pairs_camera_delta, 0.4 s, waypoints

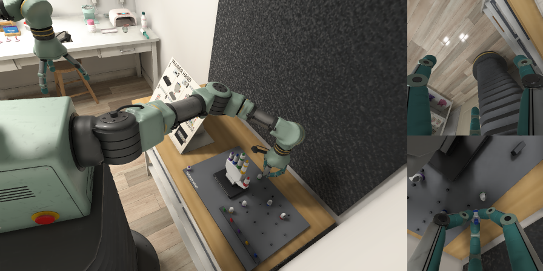R 267 157 911, -11 69 72, 72 -44 53, 10, tips 0 -11 145, 12 7 145, -11 7 145. L -517 -209 803, -11 69 71, 96 -12 26, 142, tips 0 82 147, 71 -41 147, -71 -41 147. Base. Camera 820, 11 -69 -71

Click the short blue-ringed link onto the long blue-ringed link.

R: position x=-41 y=-75 z=-74 rotation rx=+0.4 ry=-3.5 rz=-3.9 grip=+23 thumb thumb_x=+0 thumb_y=+29 thumb_z=-21 index index_x=-36 index_y=-20 index_z=-34 middle middle_x=+36 middle_y=-21 middle_z=-35 | L: position x=+0 y=+0 z=+0 rotation rx=+0.1 ry=+0.1 rz=+0.0 | base forward=+0 left=+0 turn_left=+0.1
